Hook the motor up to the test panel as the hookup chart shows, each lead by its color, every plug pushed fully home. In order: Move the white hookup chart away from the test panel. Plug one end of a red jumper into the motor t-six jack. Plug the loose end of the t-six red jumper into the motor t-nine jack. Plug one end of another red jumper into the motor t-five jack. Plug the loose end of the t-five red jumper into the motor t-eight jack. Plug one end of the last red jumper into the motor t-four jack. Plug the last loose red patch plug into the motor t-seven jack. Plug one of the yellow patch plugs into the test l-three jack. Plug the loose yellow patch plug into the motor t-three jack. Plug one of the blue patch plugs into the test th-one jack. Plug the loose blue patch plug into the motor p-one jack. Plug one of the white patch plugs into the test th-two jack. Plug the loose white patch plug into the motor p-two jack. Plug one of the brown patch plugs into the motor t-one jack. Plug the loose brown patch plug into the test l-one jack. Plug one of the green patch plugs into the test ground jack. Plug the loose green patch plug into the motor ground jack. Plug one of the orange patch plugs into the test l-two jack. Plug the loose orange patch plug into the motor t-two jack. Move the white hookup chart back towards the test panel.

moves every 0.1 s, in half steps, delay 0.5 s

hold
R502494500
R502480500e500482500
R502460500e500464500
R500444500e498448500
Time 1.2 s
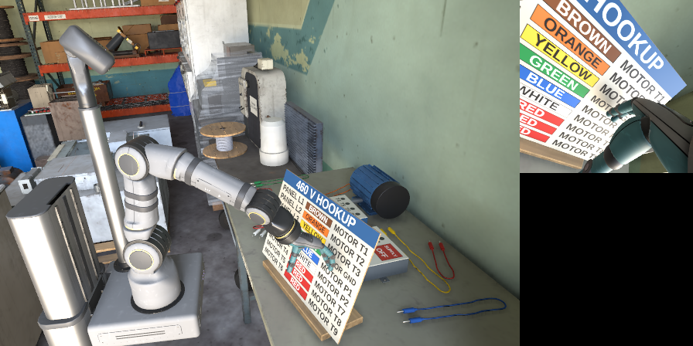C524 R525649429500600500600500509081t513490603i518589604m503590605e428578446

R500438498e498442500
R500440498e500442500
R500454498e502446500
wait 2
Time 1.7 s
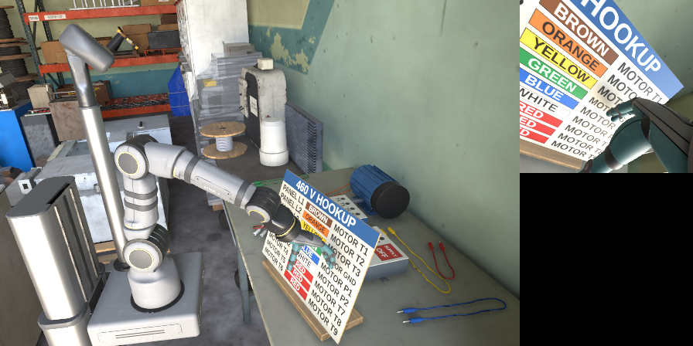C524 R525645429500600500600500509081t513490603i518589604m503590605e428574446

R502496500
hold
hold
hold
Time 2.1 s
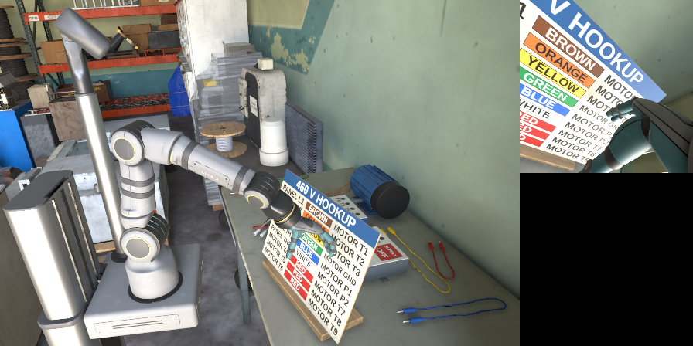C524 R525637429500600500600500509081t513490603i518589604m503590605e428566446

R490502509500498502500t500501501i500499501m500498500
R477504519500494506500t500507501i500493501m500493500
R452506537499488512500t500511501i500488501m500488500
R431508554497482518500t500514501i500490500m500488500
R406508573495476522500t500513500i500494499m500488500
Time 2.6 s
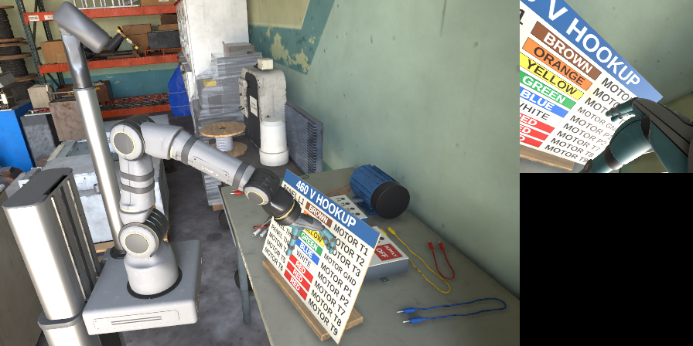C524 R525636429500600500600500509081t513490603i518589604m503590605e428565446

R389510588495472526500t500511500i500493499m500489500
R377508597494468528500t500505500i500496500m500495500
R373510599492468531500t500504500i500496500m500495500
R379510593492468531500i500496500
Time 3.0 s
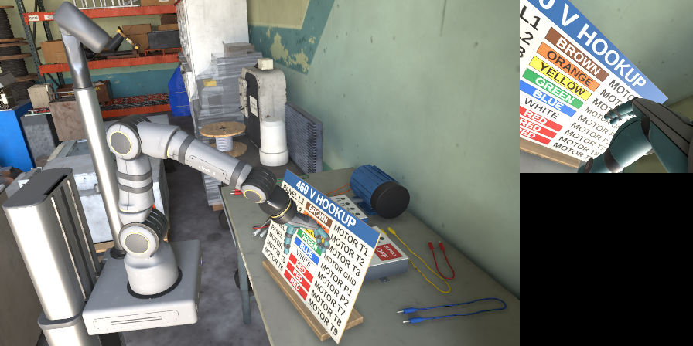C524 R519637433496600499599504514066t513500605i518577606m503579605e424565447

R390510582491472527500t500507500i500496500
R414510565493478522500t500501500i500499500
R439508548495484516500t500504500i500497500m500498500
R464506528497490510500t500498500i500499500m500500499
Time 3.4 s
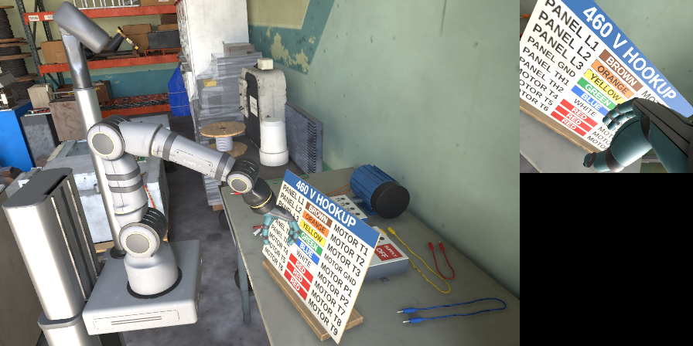C524 R502638447483598495594518528049t513509605i518572606m503570605e411565448

Rm500501500
Rm500501500
hold
hold
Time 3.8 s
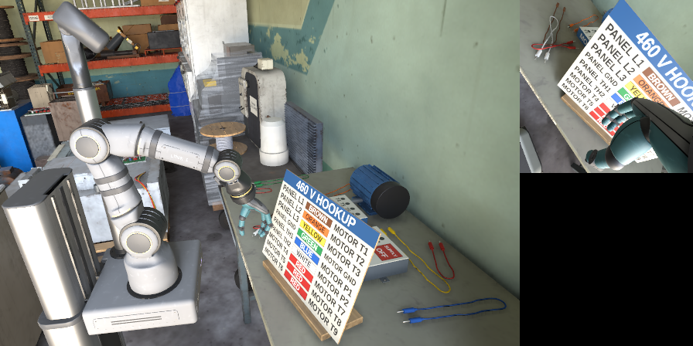C524 R487640458473595488587530539043t513513605i518569606m503567605e402567448

R502500500
hold
hold
hold
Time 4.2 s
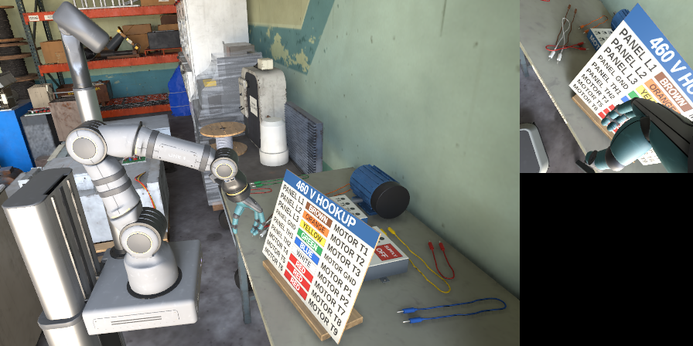C524 R484640460471595486586532541044t513511605i518567606m503568605e401567448

R504500500
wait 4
B504499504
B516495515
R504500498 B532490528
R510502495500500502500 B543487538
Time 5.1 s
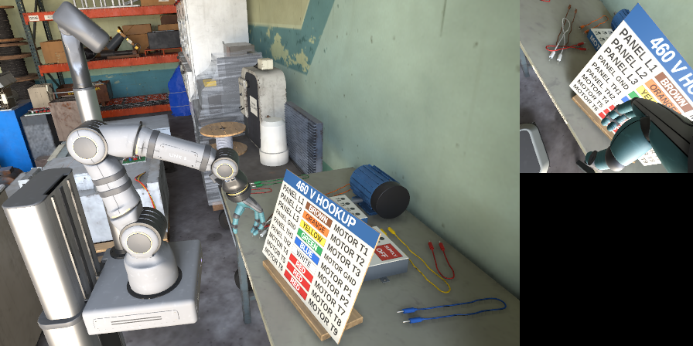C524 R484640460471595486586532541044t513511605i518567606m503568605e402567448

B546486541
B540488536
B526492524
hold
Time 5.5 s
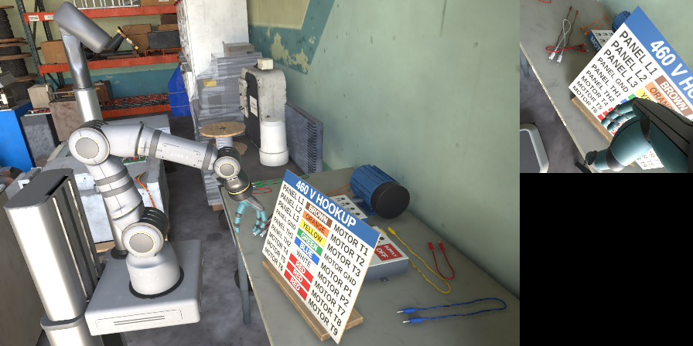C524 R489640462472595485584532544044t513511605i518567606m503568605e408567447

hold
hold
hold
R504500500
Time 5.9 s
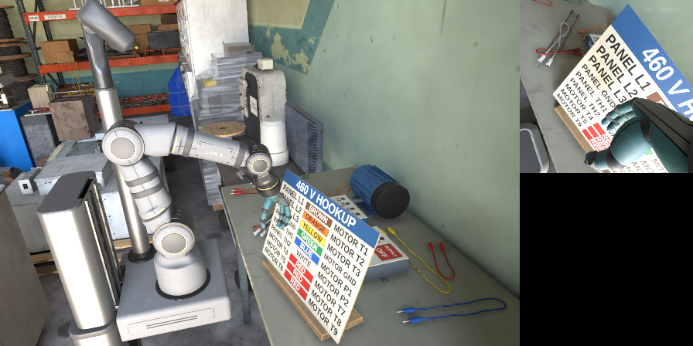C524 R505640467472594482579533552044t513511605i518567606m503568605e424567444

hold
hold
R504484498
R510464497500502500500
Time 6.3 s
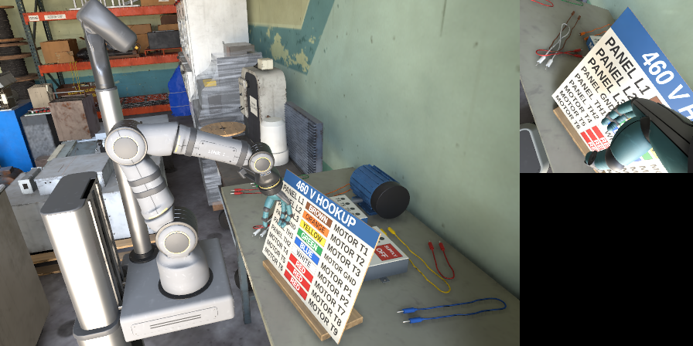C524 R505640467473595482579533552044t513511605i518567606m503568605e425567444

R518430497500504500500
R524398499500506500500
R530364498500506500500
R534344498500508500500
R540334498500508500500
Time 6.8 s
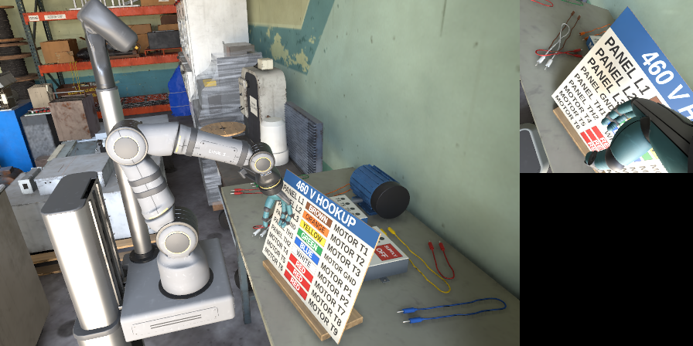C524 R505640467473595482579533552044t513511605i518567606m503568605e424567444

R548336497500508502500
R568358496500508502500
R592388495500508502500
R618436493500510500500
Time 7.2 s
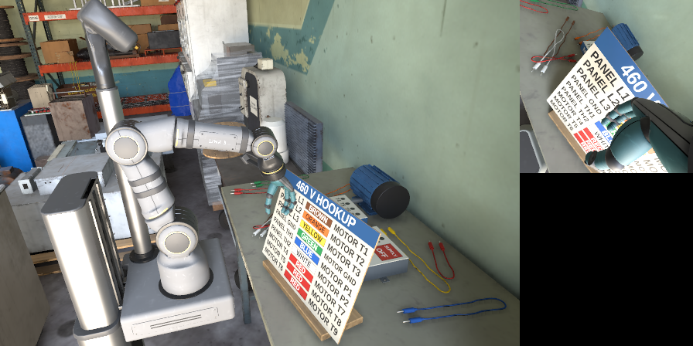C524 R508624467473595483581532550044t513511605i518567606m503568605e425567444

R636482492500510500500
R630528493
R610562492500508500500
R576580492
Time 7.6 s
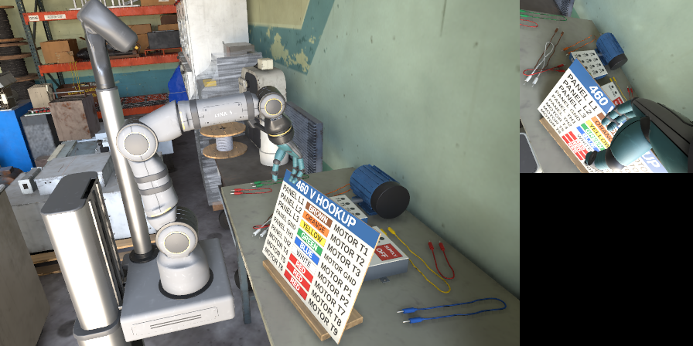C524 R515600467472595484582532546044t513511605i518567606m503568605e436565446

R544582492
R518568493
R504548494
R498528496
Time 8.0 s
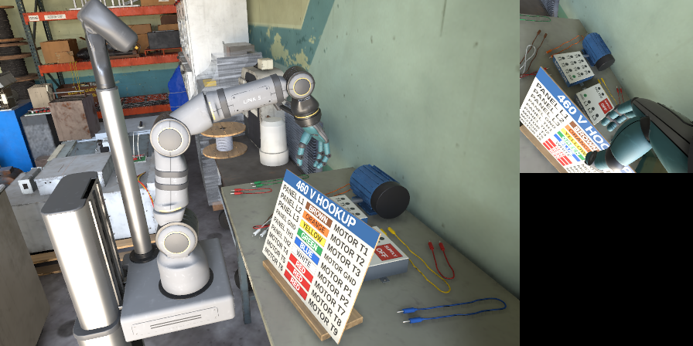C524 R534597466470594486584533543044t513511605i518567606m503568605e454565449

hold
hold
hold
hold
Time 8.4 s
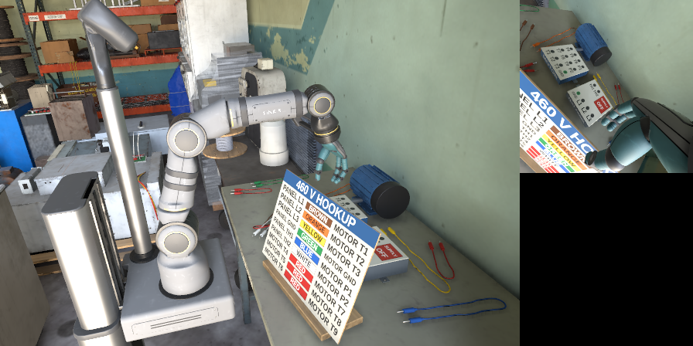C524 R541608465470594486585533541044t513511605i518567606m503568605e457566449

hold
R502508498t500505500i500495500m500495500
R502518498
R500532498t500505500i500495500m500495500
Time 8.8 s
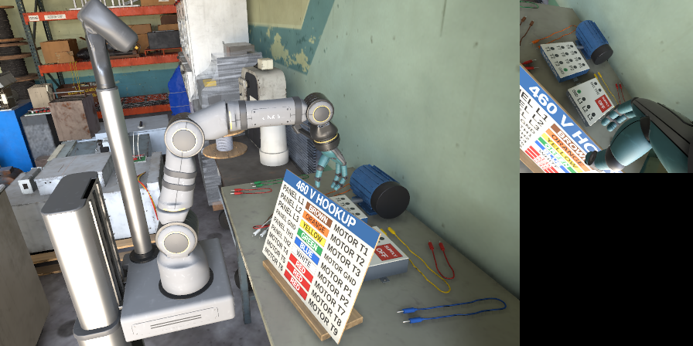C524 R540610465470595486585533541044t513511605i518567606m503568605e456566449

R496542496t500505500i500494500m500495500
R490548495t500504500m500495500
R488548493t500505499i500496499m500498500
R488542493t501516496i500490497m500495498
R490532495t500503500i500498500m500499500
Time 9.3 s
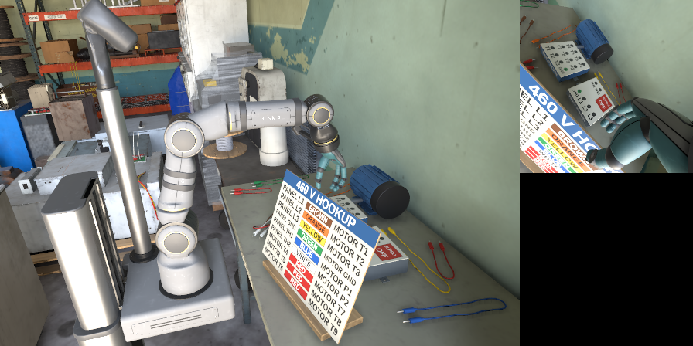C524 R540613465471595486585533541035t513516605i518563606m504563605e456566449

R494522496t500508498i500495499m500497499
Rt499493501i500505501m500501501
R500504498t500494501
Ri500505501
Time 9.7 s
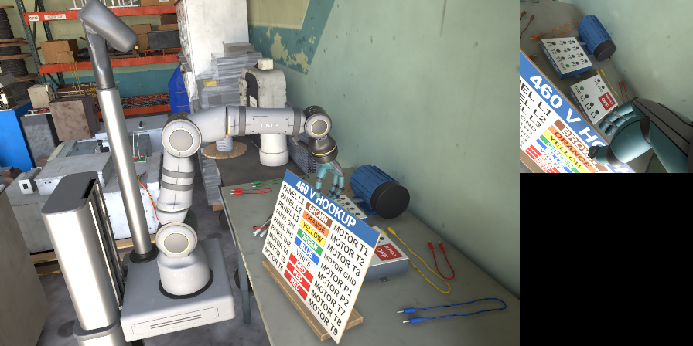C524 R539620464471595486585532541023t513522604i518556605m504559605e454565448

hold
hold
Rt500505500i500496500m500495500
hold
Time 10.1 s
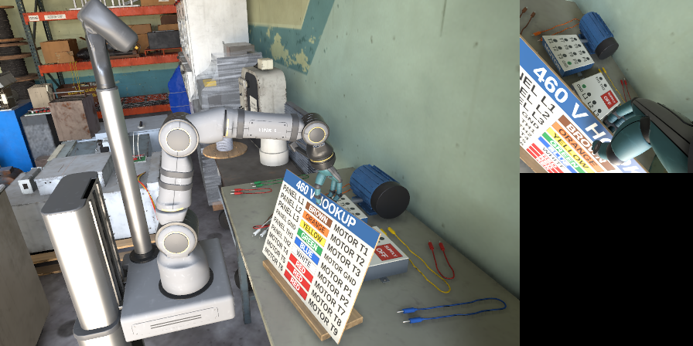C524 R538622463470595486585533541021t513523604i518556605m504558605e453565448

Ri500495500m500495500
Rt500504500i500495500m500495500
Rt500503500i500495500m500495500
Rt500503500i500495500m500495500
Rt500504500i500495500m500495500
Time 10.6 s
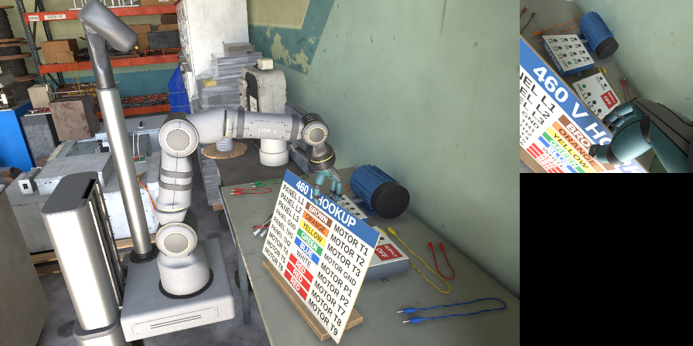C524 R538622463470595486585533541019t513523604i518556605m504555605e453565448

Ri500495500m500495500
Rt499504500i500495500m500497500
Rt499504500m500500499
Rt500504500i500500499m500501499
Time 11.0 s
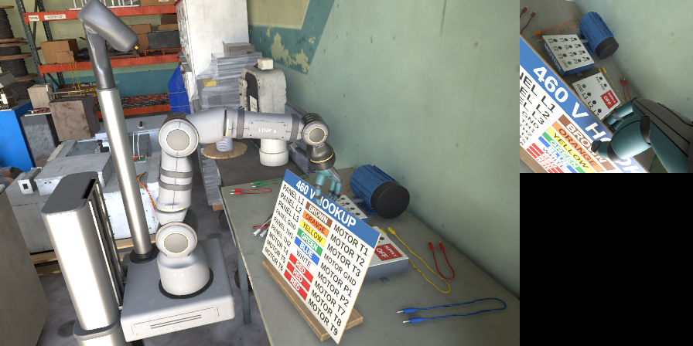C524 R538622463470595486585533541010t513527604i518550605m504549605e453565448

Rt500504500
Rt501506498i500493498m500497499
Rt502520490i499482493m500491496
Rt505532480i498473486m501486493
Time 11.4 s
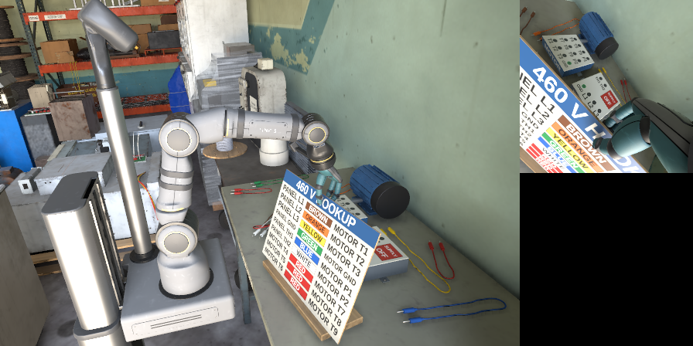C524 R538622463471595486585533541002t513531604i518546606m504547606e453565448

Rt505535477i498472484m501486493
hold
hold
hold
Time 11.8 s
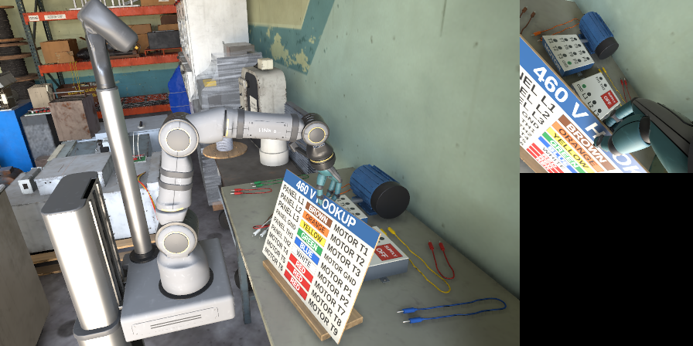C524 R538622463470595486585533541001t513534604i518547606m503547605e453565448

hold
R488494493
R473490485
R459486478
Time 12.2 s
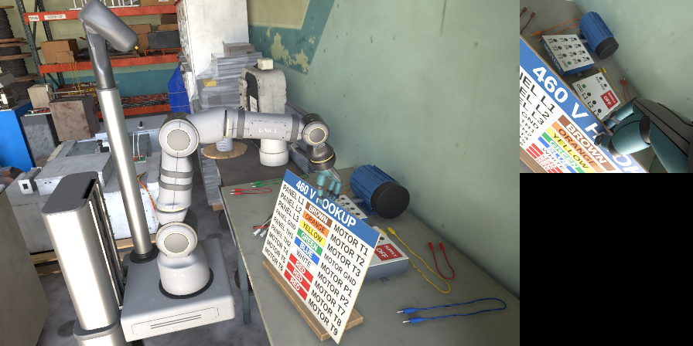C524 R538622463471595486585532541000t513535604i518545606m503545605e453565448

R453484475
R451484475
R453480475
R465468480
R477454485
